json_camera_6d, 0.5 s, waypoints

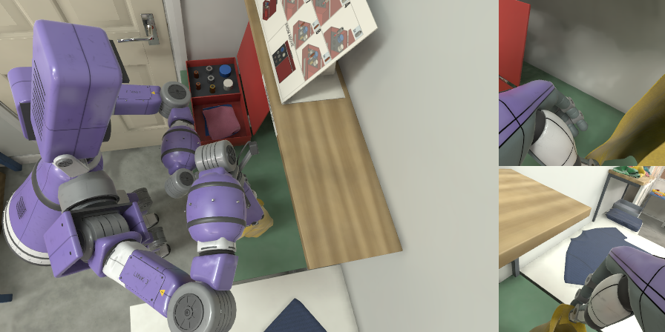R 17 115 788, 16 24 96, 40 87 -28, 0, tips 17 40 125, 21 52 126, 3 48 126, -13 47 121. L -25 93 975, 52 63 58, -53 77 -36, 38, tips 15 -20 125, 21 -73 125, 4 -73 125, -13 -73 122. Base. Camera 1113, 11 -35 -93
{"right": {"position": [0.017, 0.115, 0.788], "rotation": [0.901, -0.431, -0.046, 0.402, 0.871, -0.283], "gripper": 0.000, "thumb": [0.017, 0.040, 0.125], "index": [0.021, 0.052, 0.126], "middle": [0.003, 0.048, 0.126], "ring": [-0.013, 0.047, 0.121]}, "left": {"position": [-0.025, 0.093, 0.975], "rotation": [0.670, 0.125, -0.732, -0.533, 0.767, -0.358], "gripper": 0.038, "thumb": [0.015, -0.020, 0.125], "index": [0.021, -0.073, 0.125], "middle": [0.004, -0.073, 0.125], "ring": [-0.013, -0.073, 0.122]}, "base": [0.000, 0.000, 0.000]}

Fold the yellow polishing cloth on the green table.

{"right": {"position": [0.017, 0.115, 0.788], "rotation": [0.901, -0.430, -0.047, 0.401, 0.871, -0.283], "gripper": 0.000, "thumb": [0.021, 0.082, 0.101], "index": [0.019, 0.026, 0.113], "middle": [0.006, 0.035, 0.118], "ring": [-0.013, 0.047, 0.121]}, "left": {"position": [-0.027, 0.100, 0.972], "rotation": [0.670, 0.125, -0.732, -0.533, 0.767, -0.357], "gripper": 0.019, "thumb": [0.015, -0.030, 0.124], "index": [0.021, -0.064, 0.125], "middle": [0.004, -0.064, 0.125], "ring": [-0.013, -0.061, 0.122]}, "base": [0.000, 0.000, 0.000]}
